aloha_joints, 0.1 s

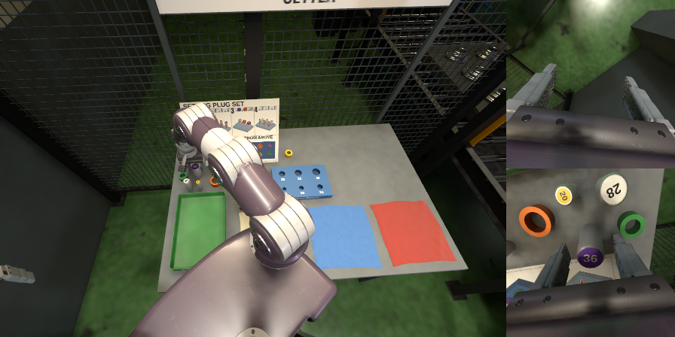R joints 5 73 11 61 0 35 35, 559 -228 70, 0 0 -100, 63 77 0, 64. L joints 26 37 8 97 0 38 -26, 446 378 262, 0 0 -100, 0 100 0, 94. Torso joints 891. Base. Head -43 57. Camera -4 -47 903, 39 -37 -84, -68 -73 0
[0.458, 0.650, 0.137, 1.689, 0.002, 0.666, -0.460, 1.00, 0.079, 1.269, 0.186, 1.070, -0.001, 0.615, 0.606, 0.68, 0.891, 0.000, 0.000, 0.000, -0.751, 0.998]

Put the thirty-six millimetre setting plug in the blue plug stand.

[0.458, 0.650, 0.137, 1.689, 0.002, 0.666, -0.460, 1.00, 0.079, 1.286, 0.188, 1.060, -0.001, 0.602, 0.606, 0.68, 0.891, 0.000, 0.000, 0.000, -0.749, 0.999]
